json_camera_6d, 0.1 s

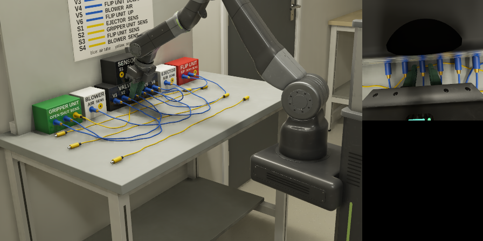R -172 -102 1871, -27 79 55, 62 -29 73, 26. Base. Camera 589, -4 -94 -35
{"arm": {"position": [-0.172, -0.102, 1.871], "rotation": [-0.735, -0.536, 0.417, 0.624, -0.291, 0.725], "gripper": 0.026}, "base": [0.000, 0.000, 0.000]}

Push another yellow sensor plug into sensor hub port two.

{"arm": {"position": [-0.169, -0.103, 1.868], "rotation": [-0.735, -0.534, 0.417, 0.624, -0.292, 0.725], "gripper": 0.026}, "base": [0.000, 0.000, 0.000]}
